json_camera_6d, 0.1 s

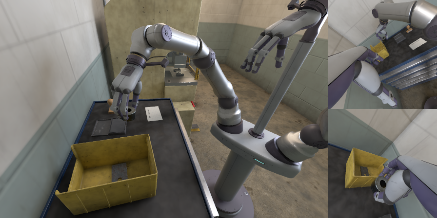R -118 8 491, -13 87 47, -36 40 -84, 42, tips 16 22 137, 25 81 138, 6 81 138, -11 28 71. L 312 -138 459, -4 82 57, 96 -12 25, 106, tips 17 12 136, 28 -115 137, 5 -116 138, -18 -116 134. Camera 1437, 4 -82 -57
{"right": {"position": [-0.118, 0.008, 0.491], "rotation": [0.926, 0.276, -0.258, -0.355, 0.401, -0.845], "gripper": 0.042, "thumb": [0.016, 0.022, 0.137], "index": [0.025, 0.081, 0.138], "middle": [0.006, 0.081, 0.138], "ring": [-0.011, 0.028, 0.071]}, "left": {"position": [0.312, -0.138, 0.459], "rotation": [-0.276, -0.557, 0.784, 0.960, -0.124, 0.250], "gripper": 0.106, "thumb": [0.017, 0.012, 0.136], "index": [0.028, -0.115, 0.137], "middle": [0.005, -0.116, 0.138], "ring": [-0.018, -0.116, 0.134]}}

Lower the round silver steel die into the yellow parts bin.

{"right": {"position": [-0.118, 0.041, 0.449], "rotation": [0.907, 0.308, -0.288, -0.389, 0.348, -0.853], "gripper": 0.027, "thumb": [0.018, 0.049, 0.130], "index": [0.024, 0.067, 0.135], "middle": [0.005, 0.068, 0.133], "ring": [-0.011, 0.028, 0.071]}, "left": {"position": [0.312, -0.138, 0.459], "rotation": [-0.275, -0.558, 0.783, 0.960, -0.124, 0.249], "gripper": 0.106, "thumb": [0.017, 0.012, 0.136], "index": [0.028, -0.115, 0.137], "middle": [0.006, -0.116, 0.138], "ring": [-0.018, -0.116, 0.134]}}
